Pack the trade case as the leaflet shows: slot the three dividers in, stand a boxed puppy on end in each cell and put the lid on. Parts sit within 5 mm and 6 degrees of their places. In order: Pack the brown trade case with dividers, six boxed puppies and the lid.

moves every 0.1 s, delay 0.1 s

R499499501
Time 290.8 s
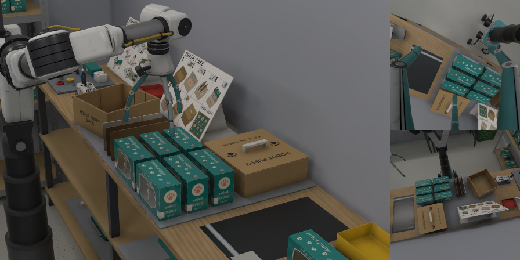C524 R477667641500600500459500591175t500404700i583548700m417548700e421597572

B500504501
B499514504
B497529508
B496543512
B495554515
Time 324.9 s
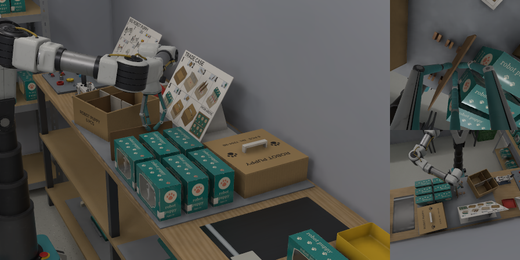C524 R462731771500600500546500411014t500486700i511506700m489506700e452647683

R498499501t500505500i495497500m505498500
Rt500502500i495497500m505498500
Ri495497500m501500500
Rt500506498i494496497m504496498
Rt500514495i487491493m513491494
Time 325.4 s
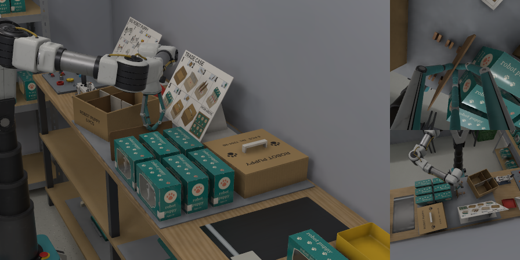C524 R462731771500600500546500411003t500490700i505504700m493504700e452647684

Rt500520492i479486488m522487489
R499498500t500520491i478486488m523486488
R499491500
R499481500t500519492i479485488
R499466501t500518493
R498453500e502479497
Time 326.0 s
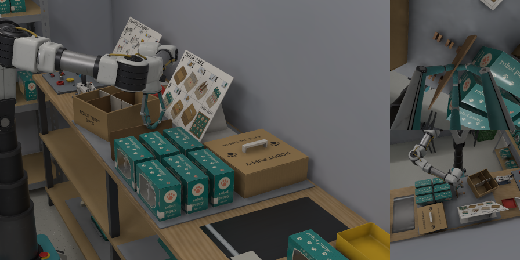C524 R462729771500600500546500411000t500493699i504504699m496504699e452646683

R499437501499500500500e503470499
R498424501
R496416506
R492417515500499500500
R483437536500496500500
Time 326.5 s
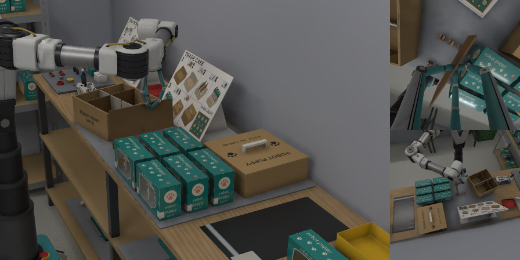C524 R462705772500600500546500411000t500493699i504504699m496504699e453635683

R475461558500494500500
R468484575499492500500
R465496583499491500500
R464502585500491500500
R463506584500491500500
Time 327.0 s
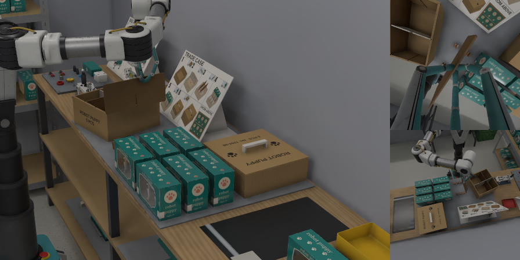C524 R453689793500600500553500415000t500493699i504504699m496504699e455628706

R464508582501491500500
R466510579501491500500
R470510570501492499500
R474509559501494499500
R480507544501495499500
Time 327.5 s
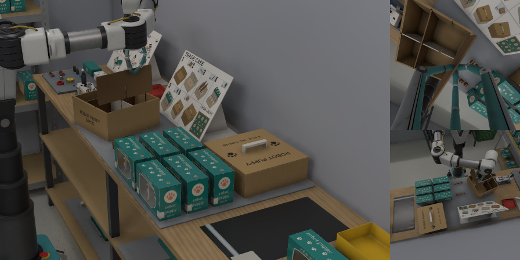C524 R440692825499600499563500422000t500493699i504504699m496504699e447628738

R485504531
R491502518
hold
hold
hold
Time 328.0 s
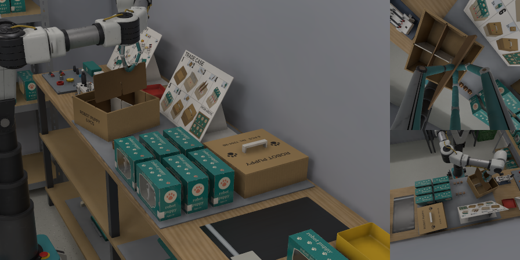C524 R434695838500600500566500425000t500493699i504504699m496504699e441629749

hold
R499503500500499501500
R499507500500499502500
R499510500500499503500
R500510501
R499507501500500502500
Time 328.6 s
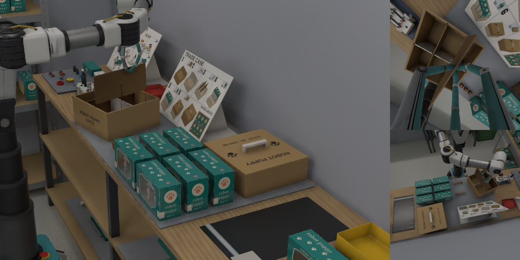C524 R435696838498600500567501426000t500493699i504504699m496504699e442630749

hold
hold
hold
hold
R498501500
R498505500
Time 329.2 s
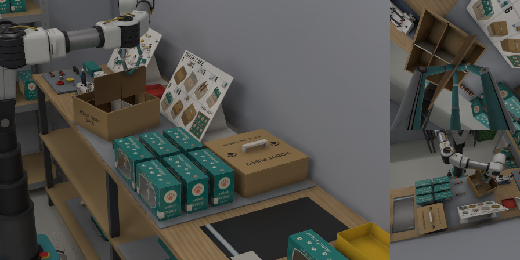C524 R435698838496600500567502426000t500493699i504504699m496504699e442632749

R498509500i480484489
R499512500
R499513500
hold
hold
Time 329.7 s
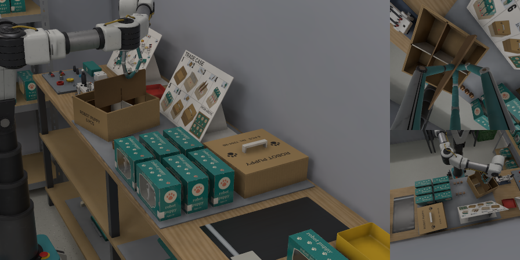C524 R434703838496600500567502426000t500493699i504504699m496504699e442634749

hold
R498500500
hold
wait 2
R499506501
R499515501
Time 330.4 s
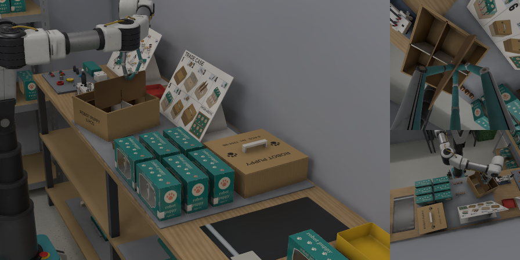C524 R434704838497600500567502426000t500493699i504504699m496504699e442635749

R499527500
R499536500
R498542500
R498544500
R498542500
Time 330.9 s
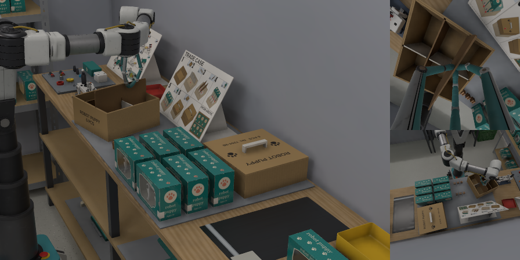C524 R435714838496600500567502426000t500493699i504504699m496504699e441640749

R498538500
R499529500
R499521501
hold
R498505500
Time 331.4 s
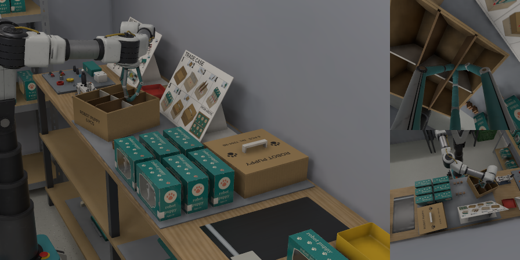C524 R435729838496600500567502425000t500493699i504504699m496504699e440647749

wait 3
Rt500514495i485488492m516489492
R499498501t500505499i495496498m506496498
Rt500499500i501500500m499500500
R499497501i501501500m499501500
R499490500t500499499i501501499m499501499
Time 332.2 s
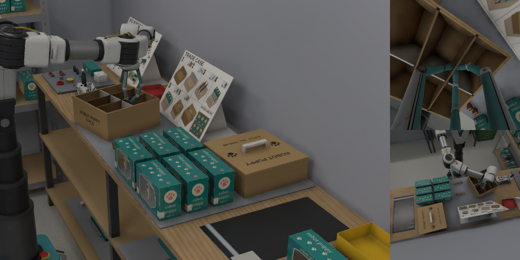C524 R435730838497600500567502426003t500490699i505505699m494505699e440648749

R498480500t500498500i502501500m498501500
R498466500t500495500i506502500m495502500
R498457500i506502500
R499458500t500498500m496501500
R499465500i502500500
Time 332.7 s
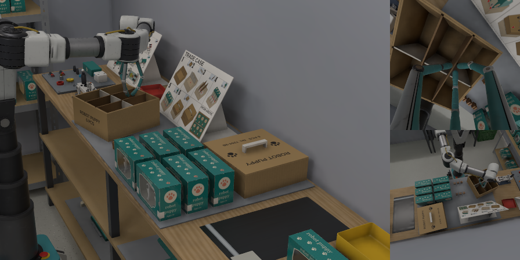C524 R434720838497600500567502426014t500485699i511507699m489507699e441644749

R499478500
hold
hold
R498498500
hold
hold
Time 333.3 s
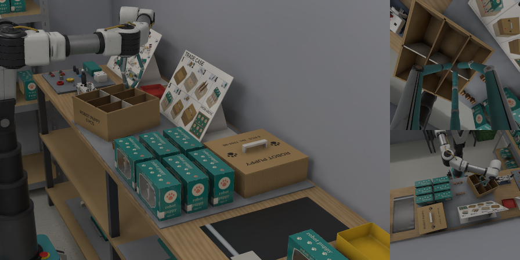C524 R435713838496600500567502426016t500486699i512507699m488507699e442639749

B500497500
B499487500
B498472500
B498458500
B498446500
B497439500
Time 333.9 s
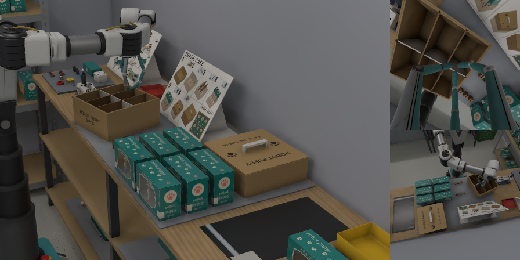C524 R438713831497600499567501426016t500486699i512507699m488507699e446639739

B496436500
B496438500
B497444500
B498452500
B498463500
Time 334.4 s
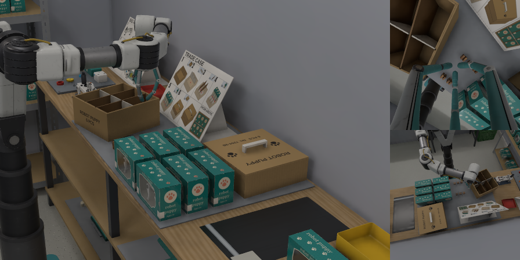C524 R454712800496600500567503425016t500486699i512507699m488507699e461639711

B498476500
hold
hold
hold
R498499502
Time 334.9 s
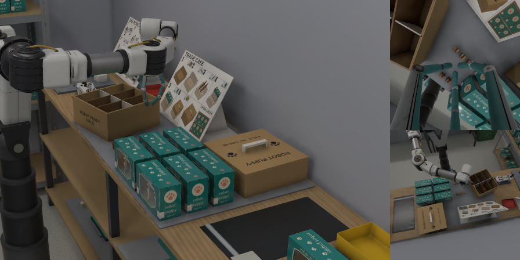C524 R458712791496600500567503425016t500486699i512507699m488507699e464639704

hold
hold
hold
hold
hold
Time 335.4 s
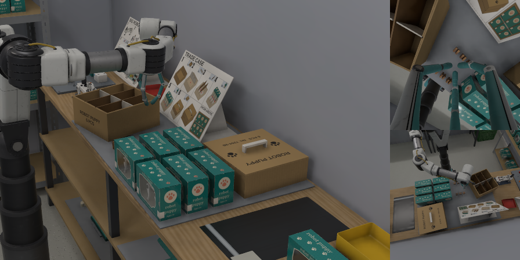C524 R458712791497600500567502426016t500486699i512507699m488507699e465639702

hold
R502499491501501501500t500496500i504502500m496502500
R506498480503501501500t500490500i509505500m491505500
R514498461506502503500t500486500i513507500m487507500
R520497444508503504500t500484500i514508500m486508500
